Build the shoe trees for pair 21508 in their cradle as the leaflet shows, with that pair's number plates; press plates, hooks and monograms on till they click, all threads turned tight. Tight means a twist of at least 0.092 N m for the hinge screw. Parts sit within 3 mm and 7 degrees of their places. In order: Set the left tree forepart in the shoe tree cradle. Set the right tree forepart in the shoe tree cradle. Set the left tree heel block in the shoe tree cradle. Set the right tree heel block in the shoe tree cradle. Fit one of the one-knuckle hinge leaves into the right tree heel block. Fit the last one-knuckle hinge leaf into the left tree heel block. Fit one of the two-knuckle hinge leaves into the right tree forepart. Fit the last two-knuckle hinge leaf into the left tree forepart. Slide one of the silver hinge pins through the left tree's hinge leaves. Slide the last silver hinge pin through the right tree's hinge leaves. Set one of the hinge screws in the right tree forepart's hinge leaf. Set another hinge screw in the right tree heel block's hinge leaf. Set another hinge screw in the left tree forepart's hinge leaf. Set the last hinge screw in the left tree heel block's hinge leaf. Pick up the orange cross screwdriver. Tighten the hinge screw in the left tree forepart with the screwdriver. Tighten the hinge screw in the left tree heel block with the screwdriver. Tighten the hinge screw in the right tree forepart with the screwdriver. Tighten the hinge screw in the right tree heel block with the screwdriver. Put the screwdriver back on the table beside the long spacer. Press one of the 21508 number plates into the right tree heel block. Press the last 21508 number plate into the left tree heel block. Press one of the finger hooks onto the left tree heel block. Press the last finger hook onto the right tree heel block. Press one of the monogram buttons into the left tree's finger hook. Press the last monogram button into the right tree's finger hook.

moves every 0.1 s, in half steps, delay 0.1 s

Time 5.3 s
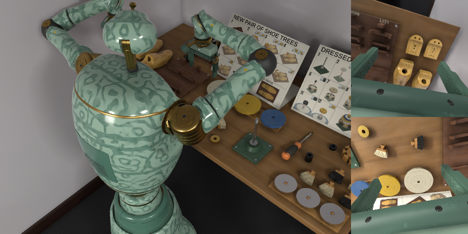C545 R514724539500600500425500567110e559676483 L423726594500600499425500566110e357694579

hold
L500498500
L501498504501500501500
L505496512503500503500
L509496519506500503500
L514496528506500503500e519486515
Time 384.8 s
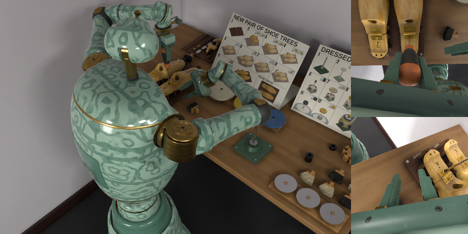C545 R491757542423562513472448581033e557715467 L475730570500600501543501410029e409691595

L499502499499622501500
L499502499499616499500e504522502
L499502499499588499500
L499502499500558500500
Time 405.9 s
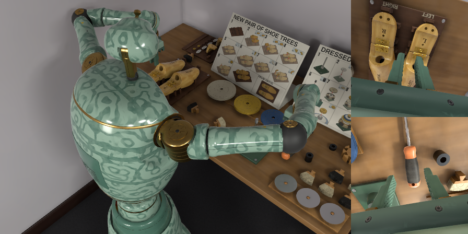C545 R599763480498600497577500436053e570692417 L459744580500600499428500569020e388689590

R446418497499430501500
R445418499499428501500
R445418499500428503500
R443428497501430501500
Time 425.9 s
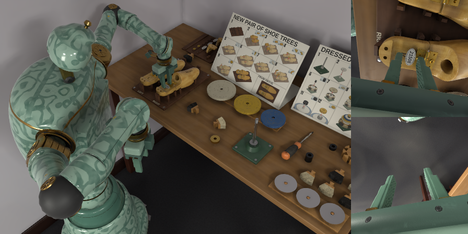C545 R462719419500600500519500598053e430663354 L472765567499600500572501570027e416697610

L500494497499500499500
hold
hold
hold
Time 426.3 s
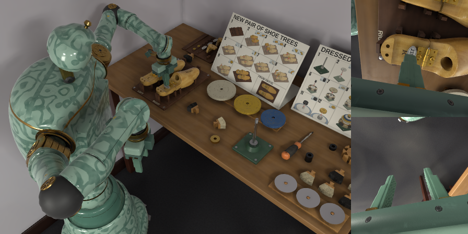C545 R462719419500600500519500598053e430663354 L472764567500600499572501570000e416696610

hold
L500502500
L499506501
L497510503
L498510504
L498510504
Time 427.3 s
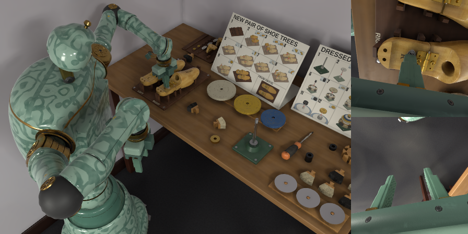C545 R462719419500600500519500598053e430663354 L472767567500600499572500570000e416697610

L500520500
L500522500
L501500501
hold
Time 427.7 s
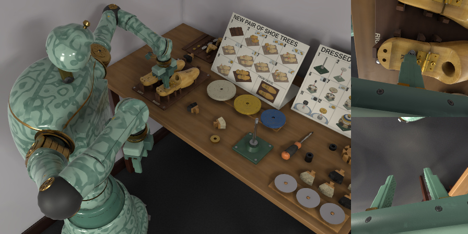C545 R461719418500600500519500598053e430663354 L472768567500600500572500570000e417697610

hold
hold
hold
L499502499
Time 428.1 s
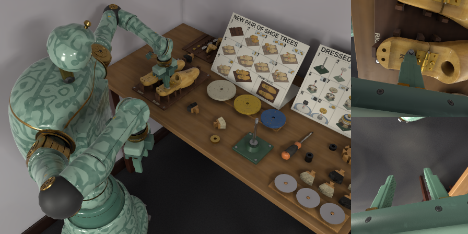C545 R462719418500600500519500598053e430663354 L472768567499600500572500570000e417697610

hold
hold
L499496499
L497488500
L500474503499498499500
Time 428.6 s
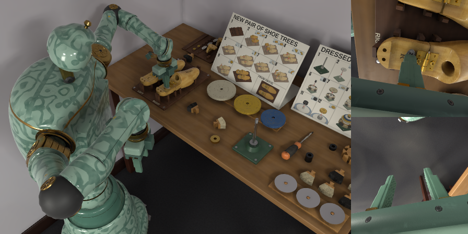C545 R462719419500600500519500598053e430663354 L472767567499600500572501570000e417697610

L501464507500496500510
L506464522500486500506
L512470537500474500500
L523472561500460500503
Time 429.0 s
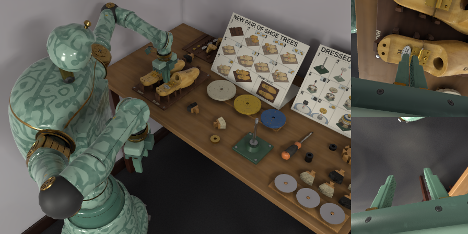C545 R462719418500600500519500598053e430663354 L473760570500600500566500575002e415695610

L529474579500448500508
L532482592500438500500
L532492595500436500504
L531502596500436500500
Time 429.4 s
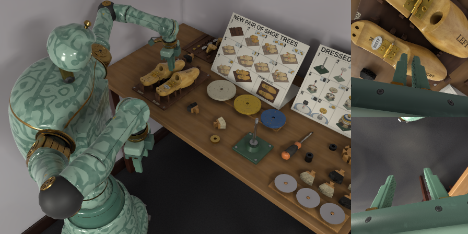C545 R462719419500600500519500598053e430663354 L479756587499600499533501594014e412692610

L535506598500436500504
L534514596500436500500
L534522594501436499504
L532532592503438500500
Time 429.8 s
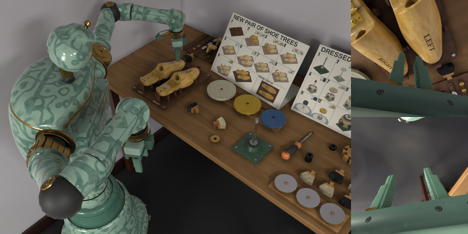C545 R462719419500600500519500598053e430663354 L486758608499600498486501599022e414693610

L531538591501440501503
L531544588500442500500
L530546584501444499500
L525540572503452500500
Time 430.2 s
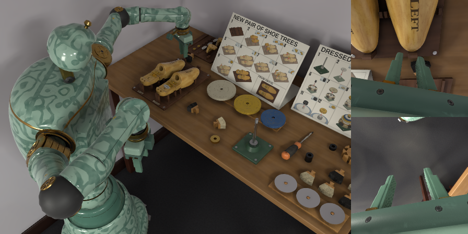C545 R462719419500600500519500598053e430663354 L493766627499600498446501584025e423700610

L520532555503462500500
L513520532504478499500
L505508512504492499503
hold
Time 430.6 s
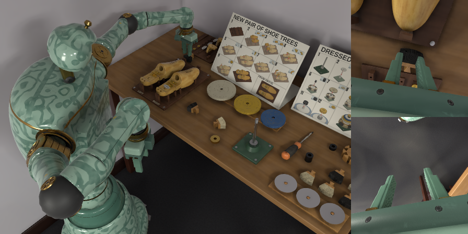C545 R462719419500600500519500598053e430663354 L497772637500600499428500569026e432707607

L500498500500500500500
hold
hold
hold
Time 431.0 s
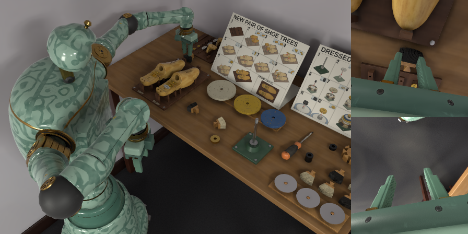C545 R462719419500600500519500598053e430663354 L497772637500600499428500569028e432707607

hold
B502503500
B507509500
B512515500
B517522500
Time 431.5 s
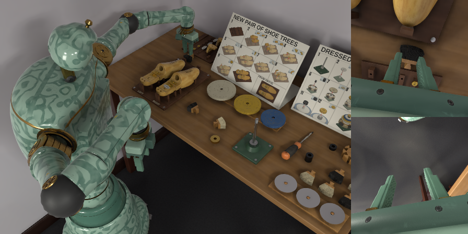C545 R463719420500600500519500598053e431663355 L498771638500600500428500569028e433707609

B521527500
B525532500
B526534500
B527535500
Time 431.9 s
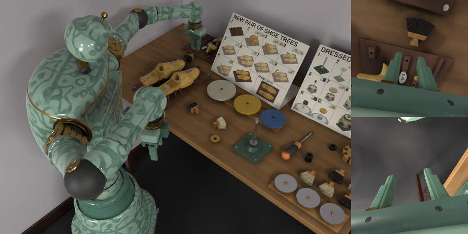C545 R474719431500600500519500598053e441663365 L509771650500600499428500569028e443707618

B526534501
L499498499 B525532501
B521527500
B517522500
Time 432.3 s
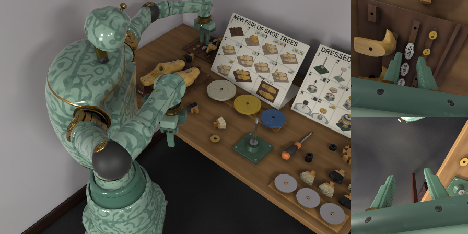C545 R487719444499600500519500598053e454663378 L522772662500600499427500569028e455707631

B512515500
B507508500
hold
hold
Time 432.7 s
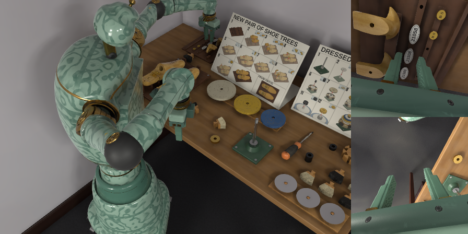C545 R492719449499600500519500598053e460663384 L527772667499600499428500569028e461707637

hold
hold
L501502501
L504514504
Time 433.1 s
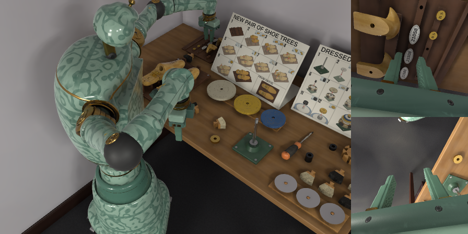C545 R492719449500600500519500598053e460663384 L526772667500600499428500569028e462707637

L508526509
L507534507
L504534504
L499520501
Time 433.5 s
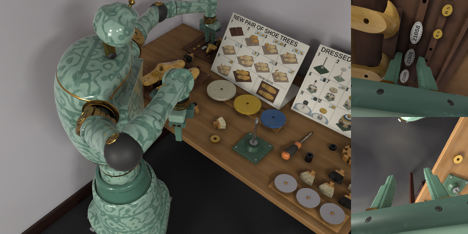C545 R492719449500600500519500598053e460663384 L528777668499600499428500569028e464710636

L497506500
hold
hold
L500498500500500500480
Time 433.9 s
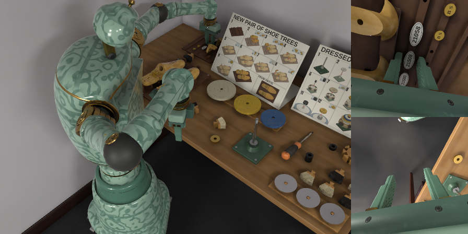C545 R492719449500600500519500598053e460663384 L528779668500600499428500569028e465711636

hold
hold
hold
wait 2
L500470500
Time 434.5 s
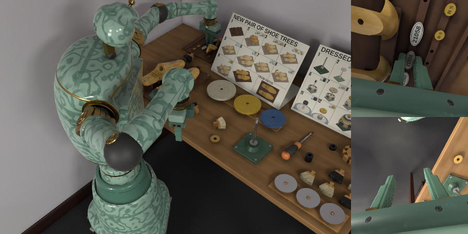C545 R492719449500600500519500598053e460663384 L528779668500600499428500569017e465711636

L500440500
L499428501
L497438500500502500500
L500462500
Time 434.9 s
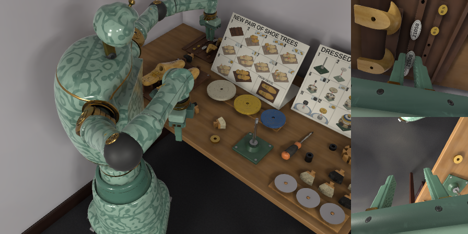C545 R492719449500600500519500598053e460663384 L528769669500600499428500569017e464708637

hold
hold
hold
hold
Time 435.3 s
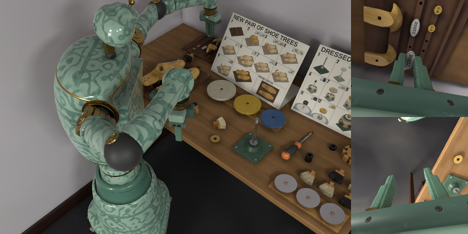C545 R492719449500600500519500598053e460663384 L528765669500600499428500569017e463707637

B498495500
B494487500
B490478500
B486470500
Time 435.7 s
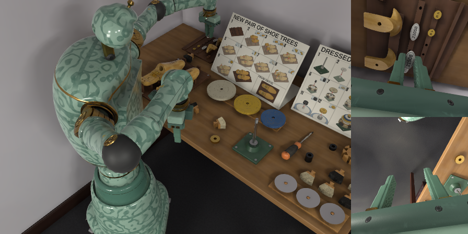C545 R490719446499600500519500598053e459663382 L526765666499600499428500569017e462707635

B483462500
B481457500
B479454500
B478452500
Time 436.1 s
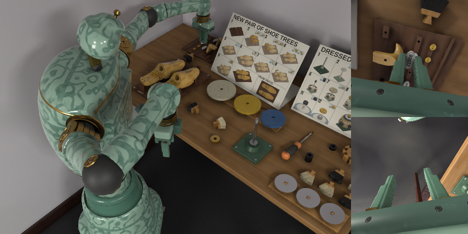C545 R481719430499600500519500598053e450663368 L517765650500600499428500569017e454707621

B479453500
B480456500
B482461499
B485467499
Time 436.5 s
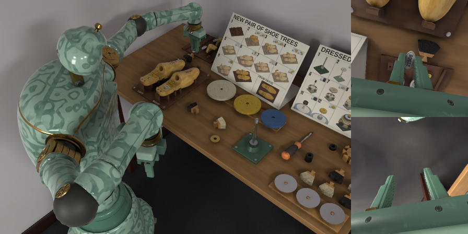C545 R470719412500600500519500598053e439663349 L506765632500600500428500570017e442707602

B489475500
B493484500
hold
hold
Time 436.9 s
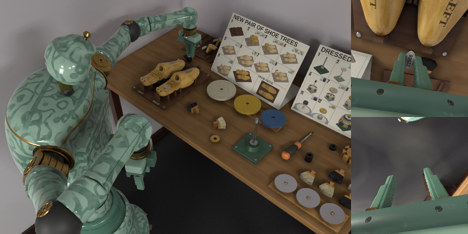C545 R464719403500600500519500598053e433663339 L501764623500600500428500570017e436707592

hold
hold
hold
hold
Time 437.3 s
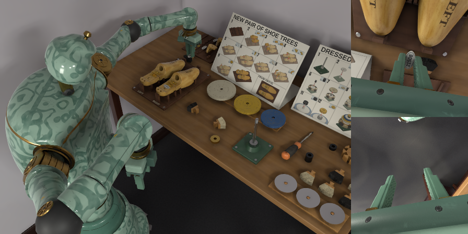C545 R464719403500600500519500598053e433663338 L501765623500600499428500570017e436707591

hold
L483488491500486500500
L464474476500470500500
L444462462500452500500
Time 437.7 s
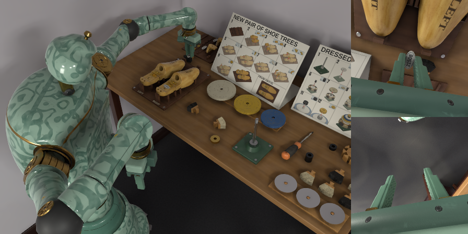C545 R465719404499600500519500598053e433663339 L499763622500600500424500565017e434706592

L430462453499442501500
L423466448497436500500
L422474447497432500500
L419482447497432503500
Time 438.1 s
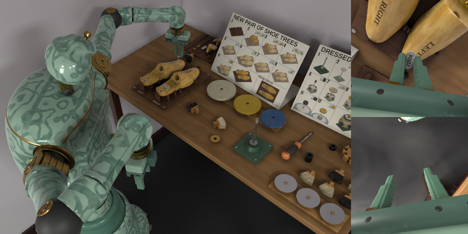C545 R464719403499600500519500598053e433663339 L485756612500600501404500528017e417693595

L419486447497432503500e429440484
L422492447497432500500e429444478
L422498447497434500500e435444473
L420506448499434501500e443448470
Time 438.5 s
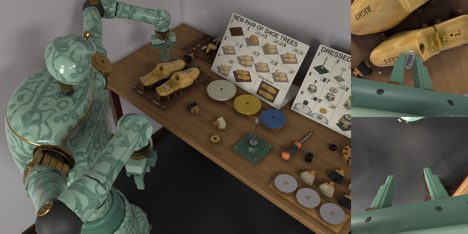C545 R464719403499600500519500598053e433663339 L468754601500600500402500479017e402679592

L424516450499436501500
L434528457499444501500
L446534465499454501500
L466532477497470500500
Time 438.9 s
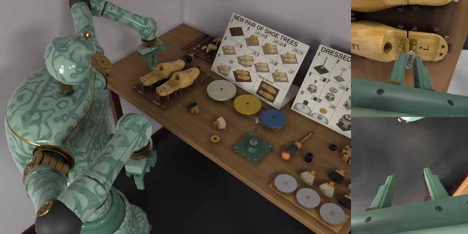C545 R464719403500600500519500598053e433663339 L453759591500600500420500440017e391670586

L482524486499484499500
L492514494500494500500
hold
hold
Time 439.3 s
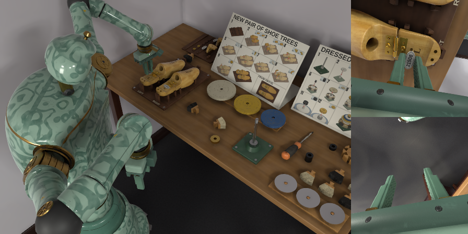C545 R464719403500600500519500598053e433663339 L450763589500600500427500431017e390668585

hold
L501500499
L503504494
L505506493
L505508493e505510506
L506508495e504510507
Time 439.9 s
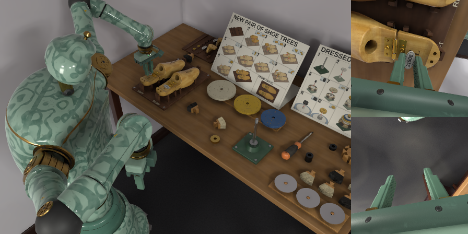C545 R464719403500600500519500598053e433663339 L450764588500600500427499431017e391668585

L505506493
L505506493
hold
L501502499
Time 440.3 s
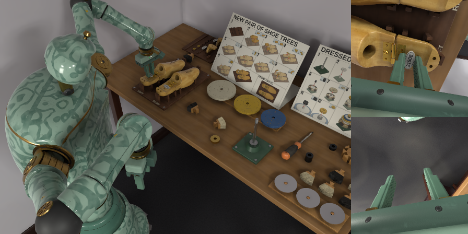C545 R464719403500600500519500598053e433663339 L452766587500600500427500431017e392670586

L500504500
L499508501
hold
hold
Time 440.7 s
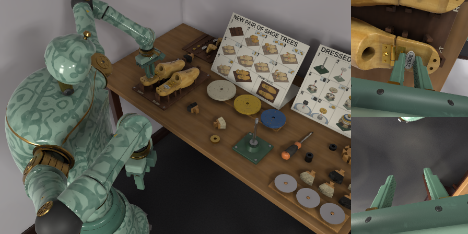C545 R464719403500600500519500598053e433663339 L452767587500600500427500431017e393670587

L500500500
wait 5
L499498499
L499498499500500500511
hold
L500498500
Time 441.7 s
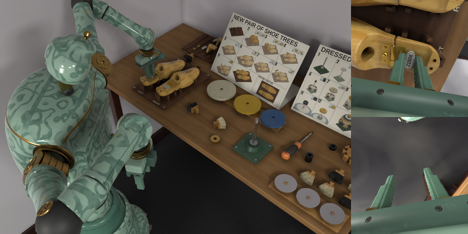C545 R464719403500600500519500598053e433663339 L452767586500600500427500431028e393670587

hold
L500498500500500500473
L496490501
L491482502
L493484501
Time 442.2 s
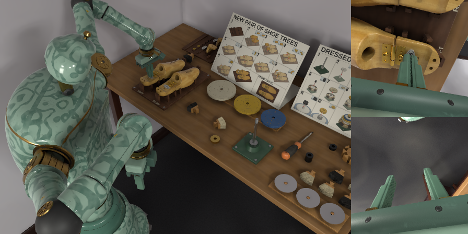C545 R464719403500600500519500598053e433663339 L452766587500600500427500431000e393670586

hold
hold
hold
hold
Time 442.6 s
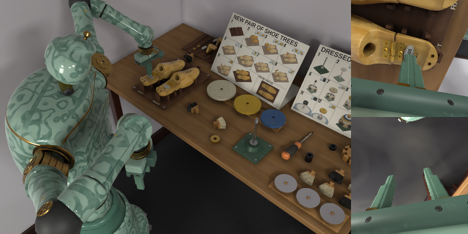C545 R464719403500600500519500598053e433663339 L451764587500600500427500431000e391669586

hold
L500502500
L501506499
L501510499
L501510499
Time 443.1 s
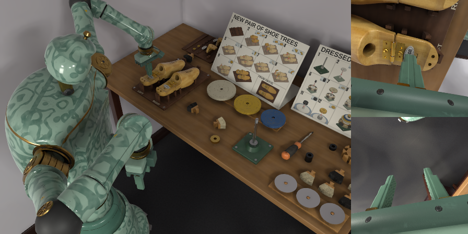C545 R464719403500600500519500598053e433663339 L451765587500600500427500431000e392669586

L501510499
L500512500
L500512500
L500510500
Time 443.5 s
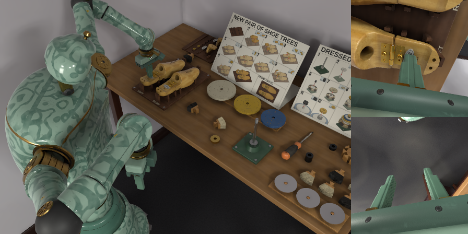C545 R464719403500600500519500598053e433663339 L451767586499600500427499431000e393670587

L500516500
L499520501
L500520500
L501502501500500500500
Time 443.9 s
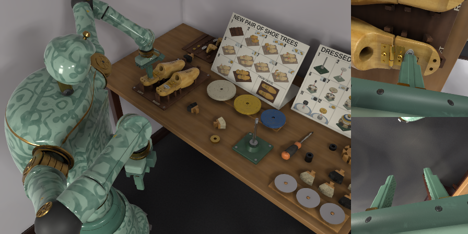C545 R464719403500600500519500598053e433663339 L451767586500600500427500431000e394670587

L501502501499500501500
L500502500
hold
hold
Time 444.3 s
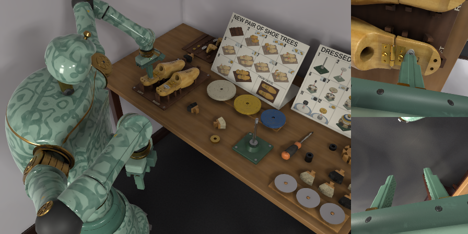C545 R464719403500600500519500598053e433663339 L451767587500600500427500431000e394670587

hold
L499500499
L499494499
L499484499
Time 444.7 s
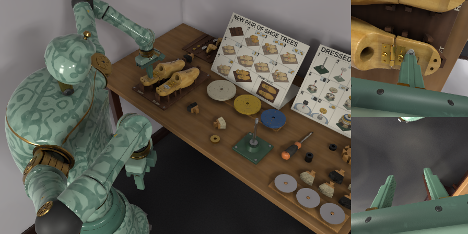C545 R464719403500600500519500598053e433663339 L451767587500600500427500431000e394670587

L501472501500506500500
L505464506500514500510
L518466514500530500507
L526474520500546500500e501518510
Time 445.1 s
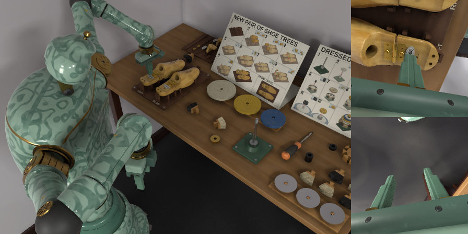C545 R464719403500600500519500598053e433663339 L452762587500600500424500435007e392668585

L534478526499562499500e506530516
L540480529499570499506e513534518
L540486529500572500500e522534518
L540490529500574500504e525536518
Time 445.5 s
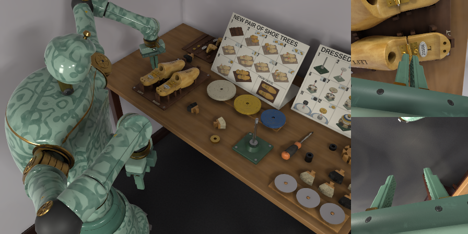C545 R464719403500600500519500598053e433663339 L459757592500600499404500471010e393673588

L540496529501572499500e527536518
L540498532501572499503e529538517
L538500530501572499500e530536516
L540500529501574499504e532536514
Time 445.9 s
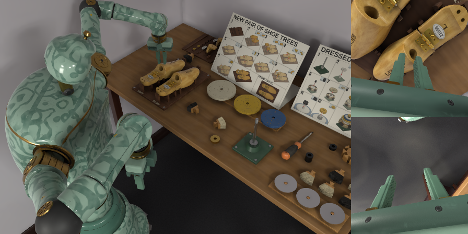C545 R464719403500600500519500598053e433663339 L467756598500600499403500524017e399680592

L540500529501574499500e535534512
L540504529500572500503e536536510
L540504529501572499500
L540504529501572499504
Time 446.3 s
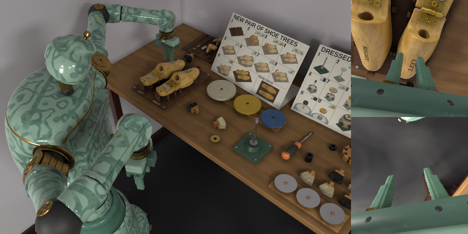C545 R464719403500600500519500598053e433663338 L476757605499600499429500571024e406688594

L540506529501574499500
L540508529501574499503
L540510529501572499500
L540510529501574499504
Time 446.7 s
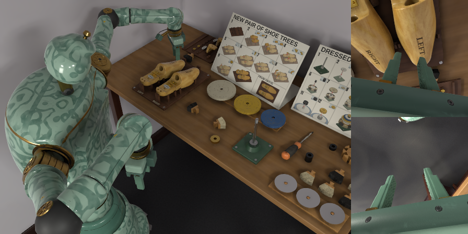C545 R464719403500600500519500598053e433663339 L484758611499600499475501597031e415694595

L538510530501574499500
L538512530501574499503
L540512529501572499500
L538512527501570499500
